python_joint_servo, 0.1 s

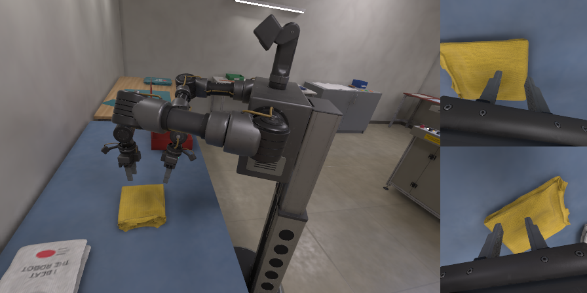R joints 88 0 -107 107 -63 -19 3, 430 46 111, 16 23 -96, -21 96 19, 39. L joints 93 3 -117 69 -67 17 -11, 576 76 112, -8 -1 -100, 19 -98 0, 41. Torso joints 790. Base. Camera 124 804 714, 11 -88 -46, -98 -18 12
right.servo_j([1.541, 0.007, -1.871, 1.869, -1.105, -0.329, 0.045])
right.gripper.move(0.039)
left.servo_j([1.627, 0.045, -2.043, 1.197, -1.164, 0.298, -0.196])
left.gripper.move(0.041)
torso.move(0.790)
base.move(0.000, 0.000, 0.000)

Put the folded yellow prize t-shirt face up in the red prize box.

right.servo_j([1.541, 0.005, -1.871, 1.868, -1.105, -0.329, 0.046])
left.servo_j([1.627, 0.047, -2.043, 1.199, -1.163, 0.296, -0.195])
base.move(0.000, 0.000, -0.091)
